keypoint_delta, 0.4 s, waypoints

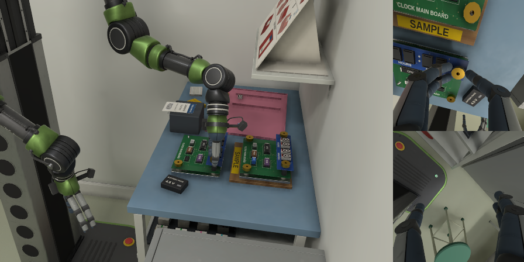R -332 781 815, 23 96 -17, 59 -28 -75, 126, tips 0 -75 146, 12 74 147, -12 74 147. L 64 630 915, -1 99 10, -4 10 -99, 25, tips 0 22 145, 12 -20 147, -12 -20 147. Base. Camera 1503, 1 51 86, 100 -2 0

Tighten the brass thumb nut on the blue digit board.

R500500500i500500500m500500500 L503500501510499499475500493t500498500i500502500m500501500 B500500500
